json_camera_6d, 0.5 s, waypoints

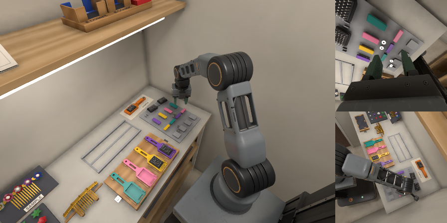R 71 -60 924, -1 68 73, 100 -4 5, 48. Base. Camera 759, 1 -68 -73
{"arm": {"position": [0.071, -0.060, 0.924], "rotation": [-0.061, -0.733, 0.678, 0.998, -0.039, 0.047], "gripper": 0.048}, "base": [0.000, 0.000, 0.000]}

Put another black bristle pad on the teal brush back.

{"arm": {"position": [0.005, -0.099, 0.983], "rotation": [0.484, -0.639, 0.599, 0.875, 0.362, -0.321], "gripper": 0.048}, "base": [0.000, 0.000, 0.000]}
